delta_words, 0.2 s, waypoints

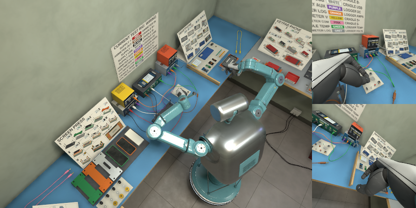R 541 1250 1043, -3 100 -2, -49 1 87, 11, tips 15 29 124, 15 65 125, 6 44 74. L 211 1321 929, 50 72 49, 70 0 -72, 0, tips 15 -41 124, 17 -52 126, 6 -44 71. Base. Camera 1474, -1 85 53, 100 1 0

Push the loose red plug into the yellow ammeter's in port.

R right 0 close 1t500500500i500500500m500500500 L right 4 down 9 near 2 tipnear 1 cw 2 tipleft 1t500501500i500497500m500500501 B500500500
